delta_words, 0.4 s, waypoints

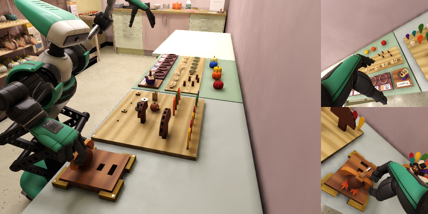R -241 423 417, 2 100 2, 98 -2 -22, 21, tips 15 29 124, 24 65 126, 6 65 126, -10 40 60, -21 39 54. L -97 190 1151, 0 100 0, -100 0 -2, 96, tips 15 12 123, 21 -106 124, 4 -106 125, -13 -107 122, -28 -104 102. Base. Camera 502, 1 52 86, 100 -2 0

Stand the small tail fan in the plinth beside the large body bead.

R right 12 up 67 away 11 tipaway 0 open 4t500498500i500502500m500503500r500500503l500500503 L right 0 B500500500
